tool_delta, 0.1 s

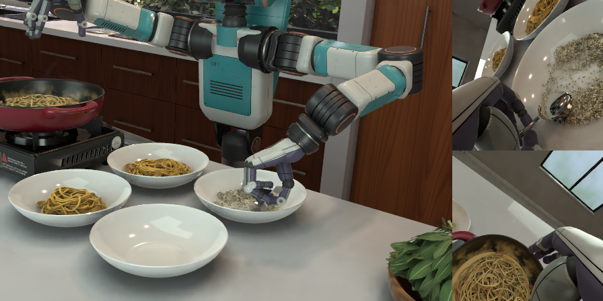R -364 183 1306, 0 100 0, -71 0 -71, 93, tips 15 -10 122, 21 103 119, 4 105 123, -13 105 119, -28 101 98. L 88 439 985, -7 96 -26, 97 1 -23, 0, tips 18 -32 105, 20 -49 107, 6 -31 90, -9 -33 100, -18 -32 71. Camera 490, 2 32 95, 100 -5 0

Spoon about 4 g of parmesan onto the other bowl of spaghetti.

R502501500500500500500 L512506501507505501500t499499499i501504498m499496507r501504495l500500500
